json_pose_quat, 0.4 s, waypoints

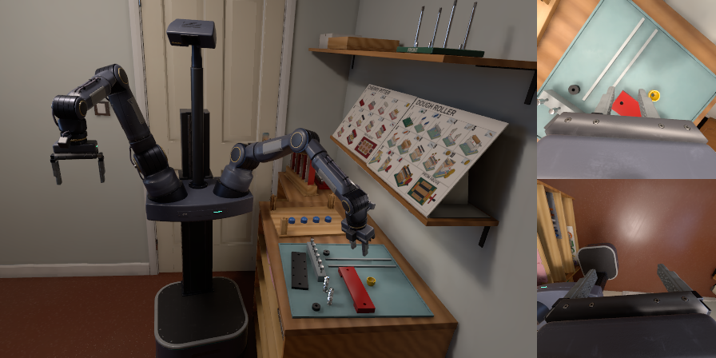R 363 -399 349, 0 0 -100, 0 -100 0, 110. L 573 515 109, -12 32 -94, 94 35 0, 42. Base. Camera 1451 -148 772, -88 30 -37, 29 95 7
{"right": {"position": [0.363, -0.399, 0.349], "rotation": [0.000, -1.000, 0.000, 0.001], "gripper": 0.110}, "left": {"position": [0.573, 0.515, 0.109], "rotation": [0.142, -0.563, -0.808, -0.099], "gripper": 0.042}, "base": [0.000, 0.000, 0.000]}

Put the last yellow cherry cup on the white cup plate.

{"right": {"position": [0.364, -0.400, 0.349]}, "left": {"position": [0.573, 0.514, 0.110]}, "base": [0.060, -0.011, 0.003]}
